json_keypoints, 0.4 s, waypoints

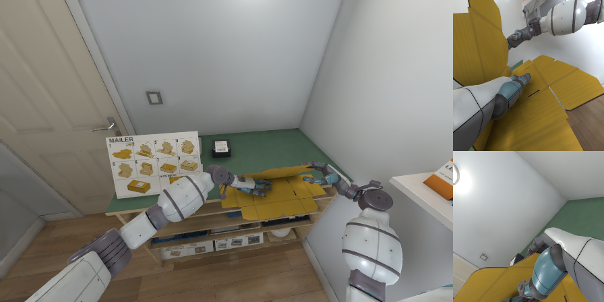R 559 -458 1022, 35 93 -9, 94 -35 -1, 56, tips 21 20 153, 30 95 154, 6 98 155. L 606 -219 838, 2 -24 -97, -3 97 -24, 34, tips 73 -128 92, 38 -176 120, 6 -190 125. Base. Camera 149 -15 1530, 77 -14 -62, -18 -98 0
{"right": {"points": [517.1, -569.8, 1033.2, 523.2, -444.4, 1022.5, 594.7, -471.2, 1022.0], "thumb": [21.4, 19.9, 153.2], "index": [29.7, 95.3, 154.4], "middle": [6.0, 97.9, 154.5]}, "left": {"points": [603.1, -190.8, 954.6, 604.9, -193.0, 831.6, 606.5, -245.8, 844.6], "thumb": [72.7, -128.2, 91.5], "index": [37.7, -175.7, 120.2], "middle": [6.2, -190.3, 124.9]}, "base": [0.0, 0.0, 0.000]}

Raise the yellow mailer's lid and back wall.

{"right": {"points": [501.4, -569.9, 1025.1, 507.6, -445.0, 1012.8, 577.7, -470.8, 1012.0], "thumb": [21.4, 20.0, 153.2], "index": [29.9, 96.5, 154.4], "middle": [5.2, 93.6, 153.7]}, "left": {"points": [603.3, -195.2, 945.2, 604.0, -196.4, 823.6, 605.1, -235.6, 830.5], "thumb": [71.9, -128.2, 91.7], "index": [36.6, -169.9, 125.9], "middle": [7.6, -173.4, 140.7]}, "base": [-0.2, -0.4, 0.001]}
